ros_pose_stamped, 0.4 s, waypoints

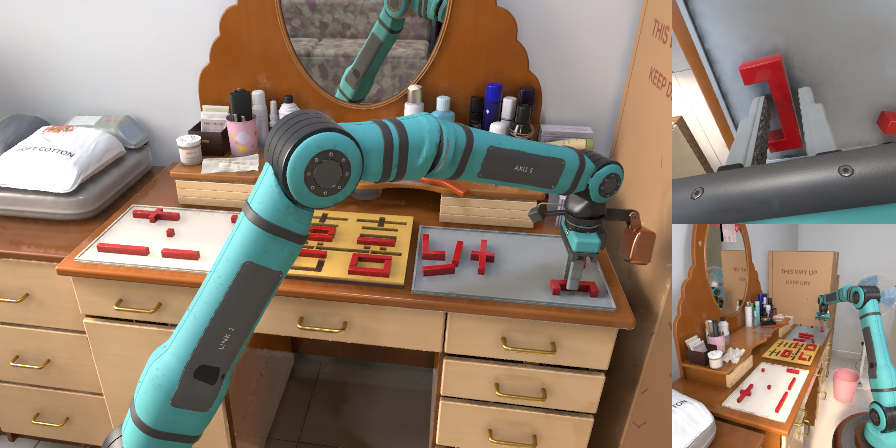R 477 -744 31, 0 0 -100, 100 -1 0, 26. Camera -554 -416 696, 87 12 -48, 13 -99 -2
pose: {position: {x: 0.4767, y: -0.7439, z: 0.0311}, orientation: {x: -0.709, y: -0.705, z: 0.002, w: 0.001}}
gripper: {position: 0.0259}

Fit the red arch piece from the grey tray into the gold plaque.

pose: {position: {x: 0.4763, y: -0.7432, z: 0.0270}, orientation: {x: -0.712, y: -0.702, z: -0.001, w: 0.002}}
gripper: {position: 0.0000}
